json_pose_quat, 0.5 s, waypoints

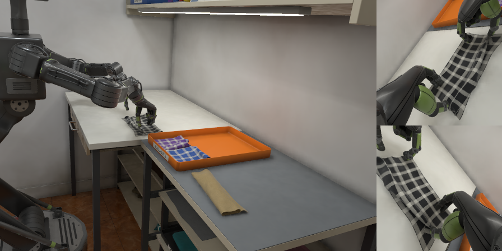R 524 -107 844, 1 -2 -100, 92 39 0, 44, tips 15 18 124, 24 77 126, 6 77 125, -10 40 66, -21 39 60. L 523 101 862, -1 1 -100, -89 46 1, 41, tips 15 -19 124, 24 -75 125, 6 -74 125, -10 -40 66, -22 -39 59. Base. Camera 68 -1512 1318, 42 86 -30, 91 -42 7
{"right": {"position": [0.524, -0.107, 0.844], "rotation": [0.009, 0.552, 0.833, -0.007], "gripper": 0.044, "thumb": [0.015, 0.018, 0.124], "index": [0.024, 0.077, 0.126], "middle": [0.006, 0.077, 0.125], "ring": [-0.010, 0.040, 0.066], "little": [-0.021, 0.039, 0.060]}, "left": {"position": [0.523, 0.101, 0.862], "rotation": [0.000, 0.520, -0.854, -0.006], "gripper": 0.041, "thumb": [0.015, -0.019, 0.124], "index": [0.024, -0.075, 0.125], "middle": [0.006, -0.074, 0.125], "ring": [-0.010, -0.040, 0.066], "little": [-0.022, -0.039, 0.059]}, "base": [0.000, 0.000, 0.000]}

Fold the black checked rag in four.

{"right": {"position": [0.521, -0.100, 0.850], "rotation": [0.008, 0.500, 0.866, -0.003], "thumb": [0.015, 0.017, 0.124], "index": [0.024, 0.076, 0.125]}, "left": {"position": [0.526, 0.103, 0.873], "rotation": [-0.002, 0.502, -0.865, -0.004], "gripper": 0.040, "middle": [0.007, -0.074, 0.126], "little": [-0.021, -0.039, 0.060]}, "base": [0.000, 0.001, 0.000]}
